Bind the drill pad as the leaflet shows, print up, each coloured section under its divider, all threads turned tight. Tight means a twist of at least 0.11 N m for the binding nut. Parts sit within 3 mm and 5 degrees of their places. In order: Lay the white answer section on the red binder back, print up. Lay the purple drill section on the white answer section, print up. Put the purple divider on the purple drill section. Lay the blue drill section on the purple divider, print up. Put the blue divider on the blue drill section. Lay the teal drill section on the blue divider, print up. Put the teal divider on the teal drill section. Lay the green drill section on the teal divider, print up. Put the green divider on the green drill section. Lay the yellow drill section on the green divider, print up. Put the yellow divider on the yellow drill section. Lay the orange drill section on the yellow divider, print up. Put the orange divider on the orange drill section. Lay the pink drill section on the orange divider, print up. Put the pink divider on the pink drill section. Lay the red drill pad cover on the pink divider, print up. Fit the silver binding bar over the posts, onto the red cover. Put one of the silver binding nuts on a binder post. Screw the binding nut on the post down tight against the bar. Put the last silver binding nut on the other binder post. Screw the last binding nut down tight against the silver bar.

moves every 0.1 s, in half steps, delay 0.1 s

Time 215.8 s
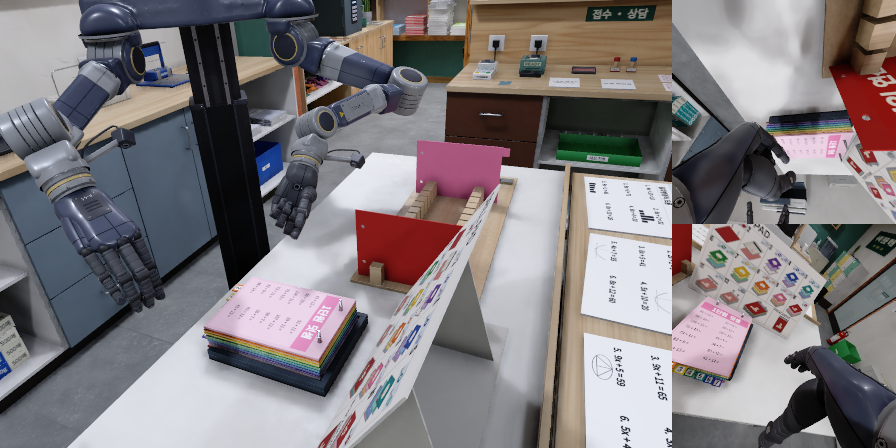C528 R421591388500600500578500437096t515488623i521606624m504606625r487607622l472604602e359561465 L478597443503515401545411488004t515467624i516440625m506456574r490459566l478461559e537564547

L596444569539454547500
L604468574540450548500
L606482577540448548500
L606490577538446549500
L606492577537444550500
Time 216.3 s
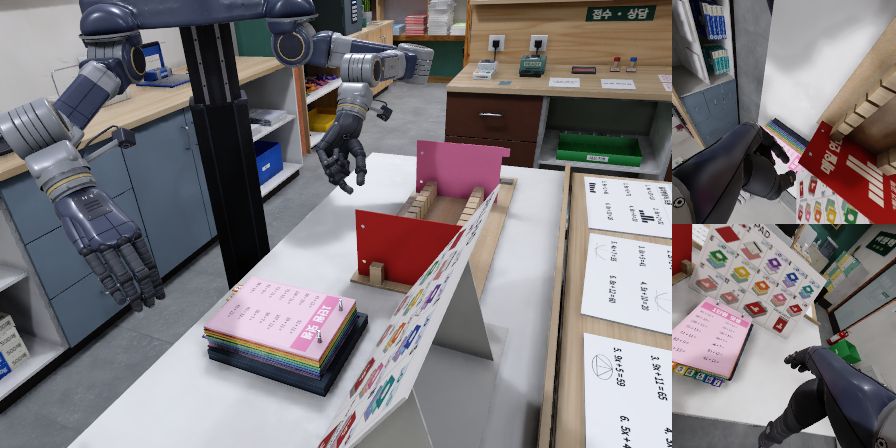C528 R421591388500600500578500437096t515488623i521606624m504606625r487607622l472604602e359561465 L507590463529556422583445491003t516467624i516440625m506456574r490459566l478461559e541556568

L607494579537444550500e495490563
L603494581536444549500e495482559
L603494584535442547500
L602496586534440545500
L601498589535440544500e493482539
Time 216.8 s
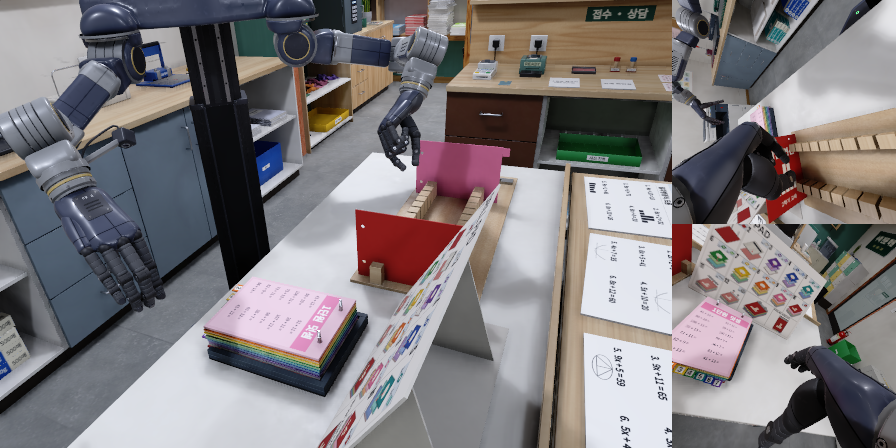C528 R421591388500600500578500437096t515488623i521606624m504606625r487607622l472604602e359561465 L535590487526589462595484528003t516467624i516440625m506456574r490459566l478461559e539554584

L599500590534440542500e495478531
L598502591532438542500e495480526
L596506592532438542500e495484519
L592508594531440540500e501482506
L583508586528448537500
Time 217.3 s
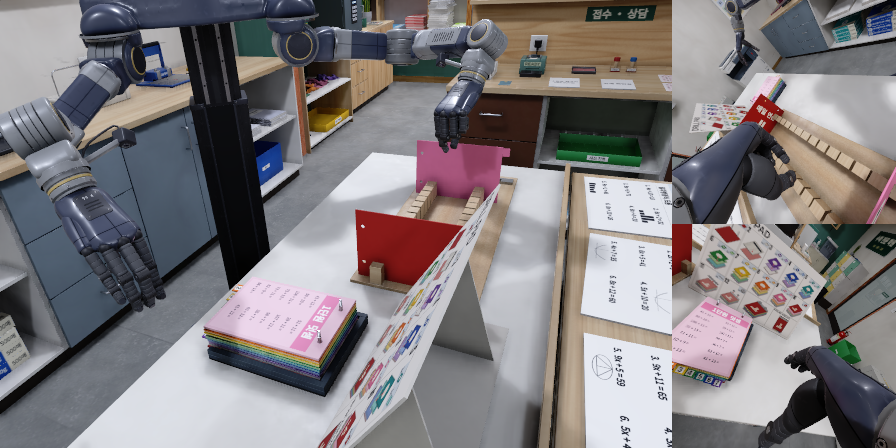C528 R421591388500600500578500437096t515488623i521606624m504606625r487607622l472604602e359561465 L561592513497600499567502575003t516467624i516440625m506456574r490459566l478461559e538549591

L571508574525454531500
L552506557519466524500
L536504541514476515500
L519502524509486507500
L506502510504494502500
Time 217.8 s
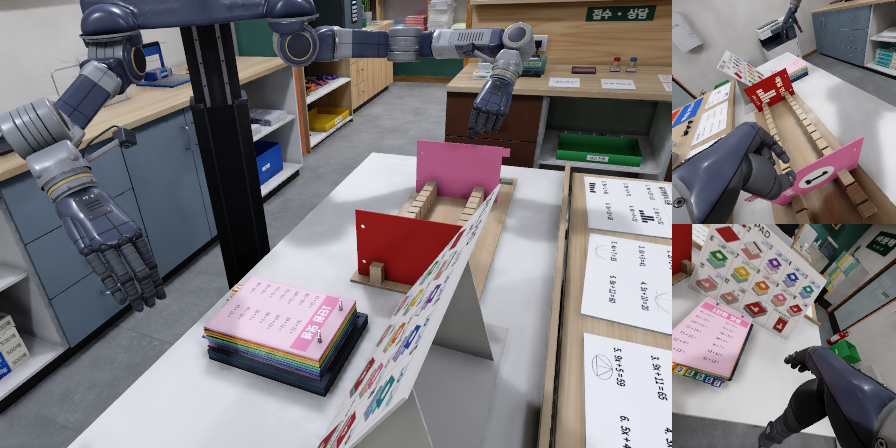C528 R421591388500600500578500437096t515488623i521606624m504606625r487607622l472604602e359561465 L574593527475596511541501591003t516467624i516440625m506456574r490459566l478461559e539548589

L500500504
hold
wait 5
L496498500
hold
L496498500
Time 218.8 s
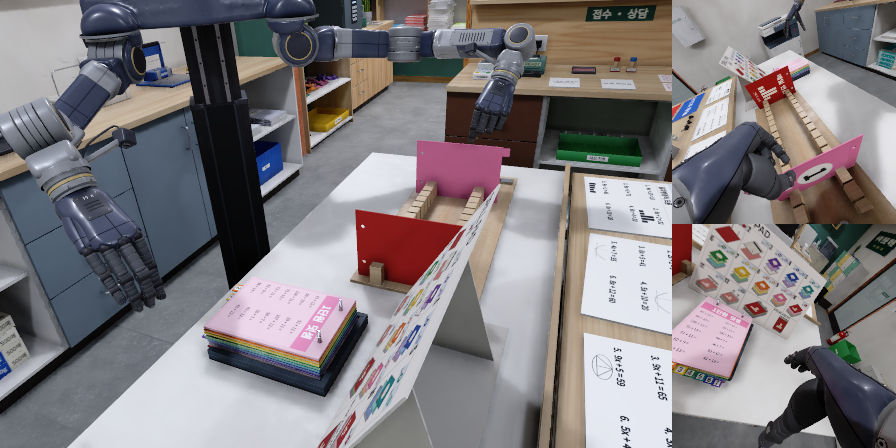C528 R421591388500600500578500437096t515488623i521606624m504606625r487607622l472604602e359561465 L574594527475596511541500591003t516467624i516440625m506456574r490459566l478461559e539548588

hold
hold
L497504502
L497512502
L497520502e501504497
L498526501
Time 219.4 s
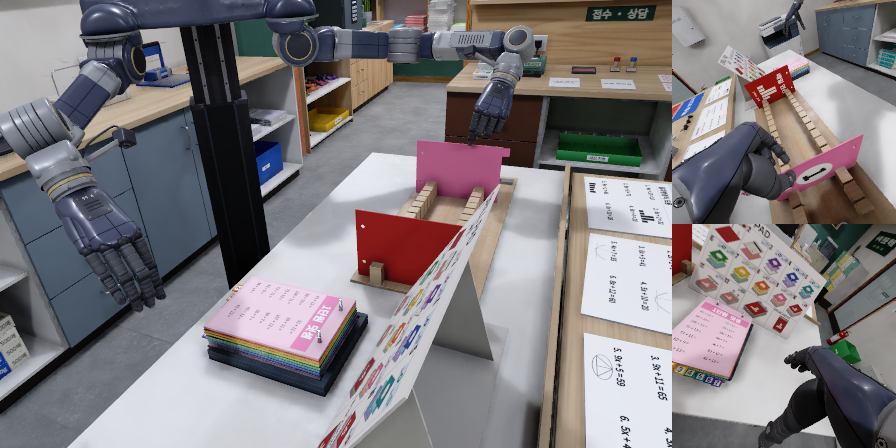C528 R421591388500600500578500437096t515488623i521606624m504606625r487607622l472604602e359561465 L573596527474596511541500591003t516467624i516440625m506456574r490459566l478461559e539549589

L498522501
L497516502
L497508502
hold
hold
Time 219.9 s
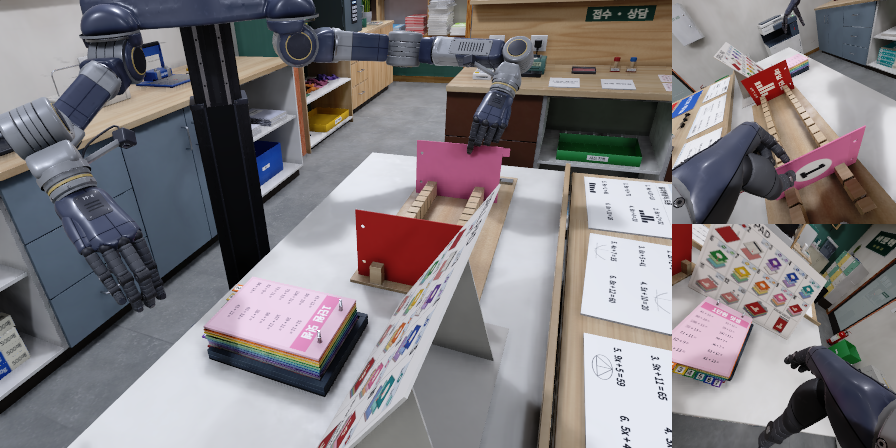C528 R421591388500600500578500437096t515488623i521606624m504606625r487607622l472604602e359561465 L573601527474596511541500591003t516467624i516440625m506456574r490459566l478461559e538551588

hold
Lt499497500i500504500
hold
Lt500497500i501505500
Lt500497500i500505500
Lt500497500i500505500
Lt500497501i500505500
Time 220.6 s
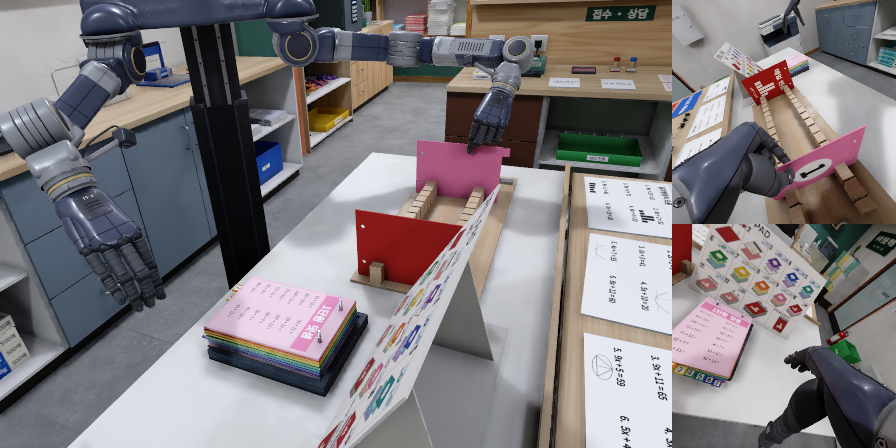C528 R421591388500600500578500437096t515488623i521606624m504606625r487607622l472604602e359561465 L573600527474596511541500591000t515463624i516446626m506456574r490459566l478461559e538551588

Lt500496500
Lt500496499i501506498
Lt501488495i502513495m500500497r500500498l501499498
Lt503479491i504519491r500500497
L499494503502500499500t503476489i504519490m500500497l501500497
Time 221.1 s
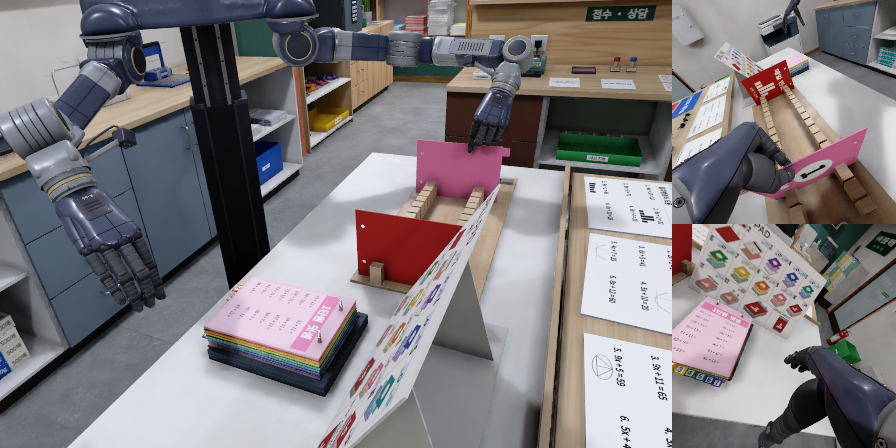C528 R421591388500600500578500437096t515488623i521606624m504606625r487607622l472604602e359561465 L573600527474596511541500591000t515462625i517450625m506456573r490459565l479461558e538551588

L499486503m500500497r500500497l500500498
L496466500t503478490m500500497r500500497l500500498
L495440499499502498500t502480491i504521490m501500497l500500498
L490418494497506495500m501500497r500500497l501499498e504458502
L480402486495510491500e501448506
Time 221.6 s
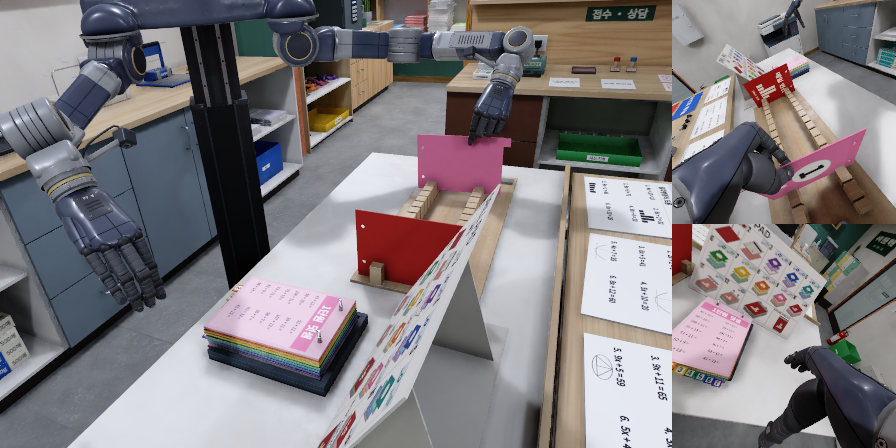C528 R421591388500600500578500437096t515488623i521606624m504606625r487607622l472604602e359561465 L573591527476596511542500591000t515460624i517449625m506456568r490460560l479460555e539545589

L468400477491520484500m500500497r500499497l500499498
L455402464486530476500
L441414451482540469500
L428434440478548462500t504481492m500499498r500499498l500499498e498476504
L420456431474552455500e498484504
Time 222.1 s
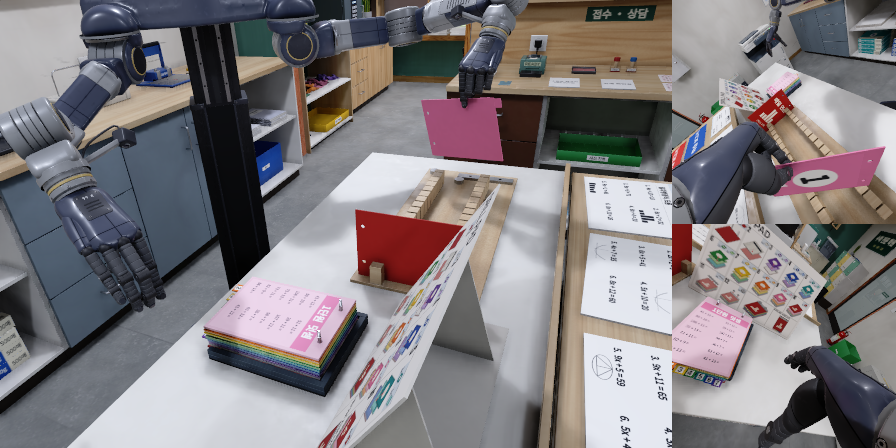C528 R421591388500600500578500437096t515488623i521606624m504606625r487607622l472604602e359561465 L563567517500600502564499576000t514459623i517449625m507456564r490459557l478459552e538535591

L413478428473556453500e501498497
L412492426473558453500e507514484
L411498424471558454500e508514479
L412502426470556453500e509516476
L412504426470556453500e511516468
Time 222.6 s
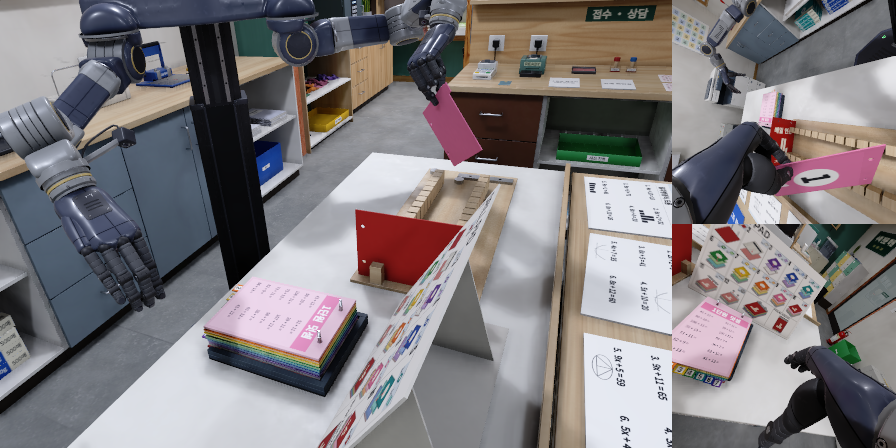C528 R421591388500600500578500437096t515488623i521606624m504606625r487607622l472604602e359561465 L542563495535588468590478537000t514459623i517449625m507455563r490458556l478458551e539537588

L415502427472556452500e513514460
L416506429473556453500e514514450
L415504427473558453500e514510445
L417504426472558452500t505480492r499499500e512506442
Re504500500 L418506428472556452500e509506437
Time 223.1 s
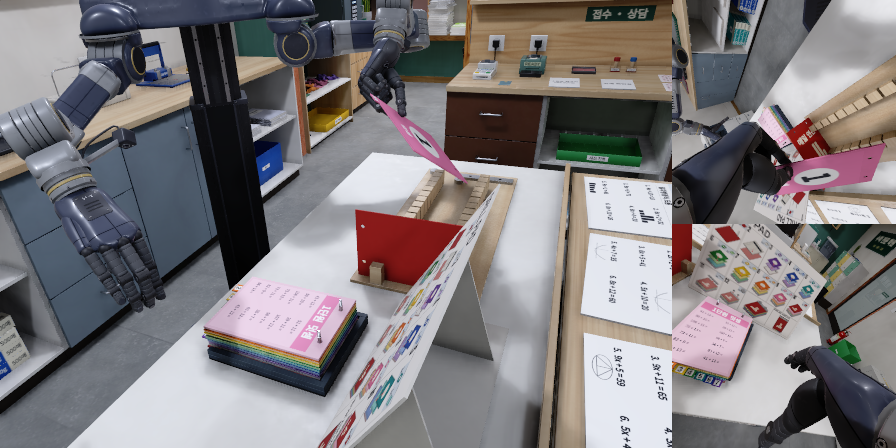C528 R421591388500600500578500437096t515488623i521606624m504606625r487607622l472604602e359561465 L519562473539556427581442499000t514459623i517449625m507455563r490458556l478458551e542539575

L419506429472556452500e507506433
L420504427472556452500e504504428
Re504500500 L421504426473554453500e499506424
Re504496500 L423510425475550457500e495506420
Re504498500 L423522425478544462500e488508417
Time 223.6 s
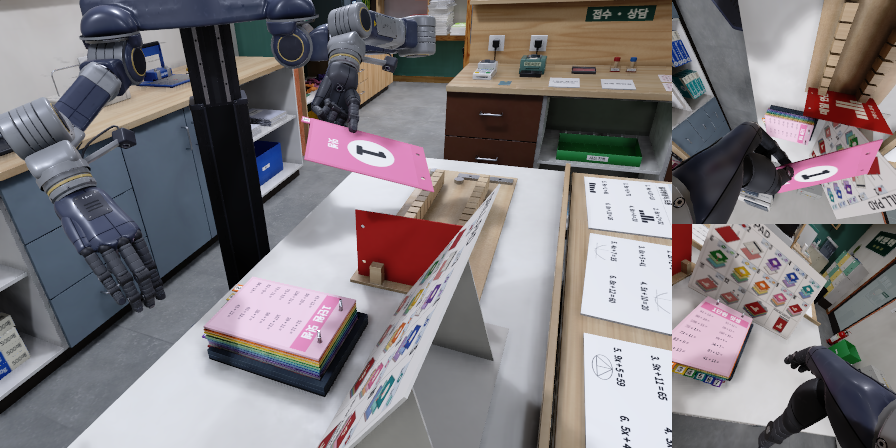C528 R421590388500600500578500437096t515488623i521606624m504606625r487607622l472604602e359561465 L496563451510520403543411486000t515460624i517449625m507455563r490457556l478458551e543540555

L421542426482536469500
L425566428487526478500
L432590436492516486500
L441606444496506493500
L454612457
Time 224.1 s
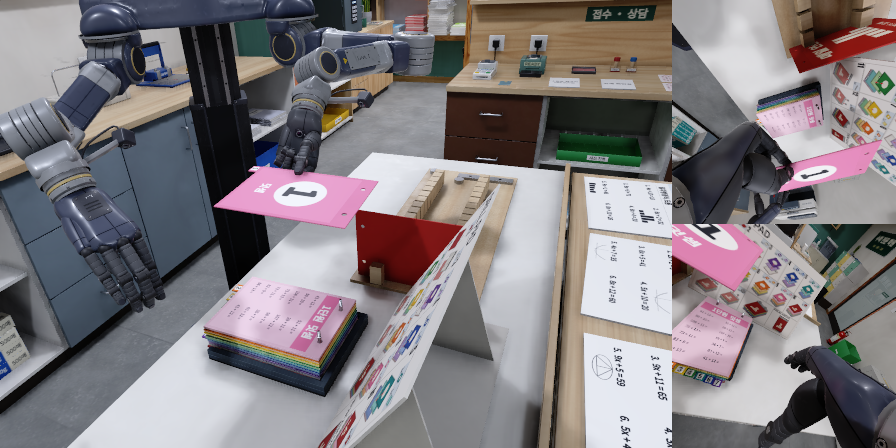C528 R421591388500600500578500437096t515488623i521606624m504606625r487607622l472604602e359561465 L474579432487507401519402491000t515460624i517449625m507455563r490457556l478458551e535551533

L468614470
L483604482
L493586492
L499562498
L501534502500500500500
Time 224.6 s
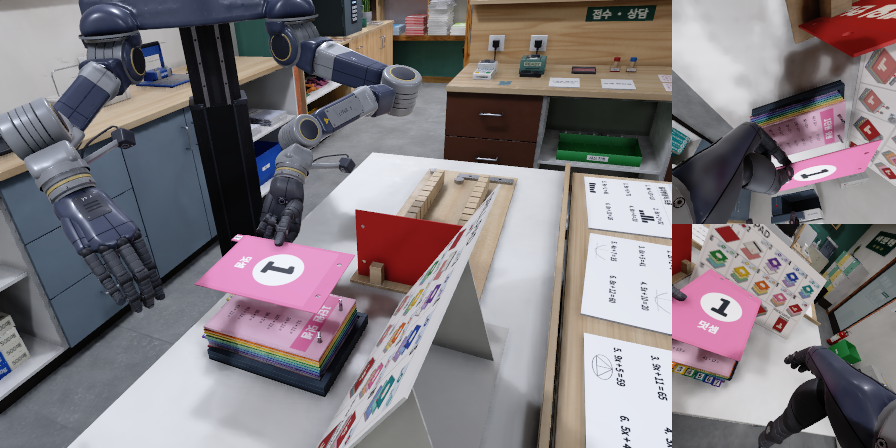C528 R421591388500600500578500437096t515488623i521606624m504606625r487607622l472604602e359561465 L467605425487507401518402491000t515460624i517449625m507455563r490457556l478458551e528566528

L501514502
Lt506479491i504520491
hold
hold
hold
